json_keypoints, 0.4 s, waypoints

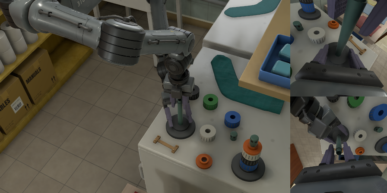R 405 -46 991, 0 0 -100, 98 22 0, 31. L 405 -45 884, 56 -64 -52, -75 -66 0, 64. Base. Camera 790 -787 1991, -38 54 -75, 87 49 -9
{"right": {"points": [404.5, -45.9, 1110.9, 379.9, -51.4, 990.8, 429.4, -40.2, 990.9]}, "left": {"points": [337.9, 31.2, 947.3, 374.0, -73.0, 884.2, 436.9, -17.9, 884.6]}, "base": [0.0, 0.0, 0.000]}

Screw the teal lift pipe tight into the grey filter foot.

{"right": {"points": [404.8, -45.8, 1110.5, 393.1, -55.5, 990.4, 416.7, -35.8, 990.5]}, "left": {"points": [337.8, 31.0, 946.8, 377.1, -70.3, 883.4, 433.5, -20.9, 883.8]}, "base": [-0.1, 0.0, 0.000]}
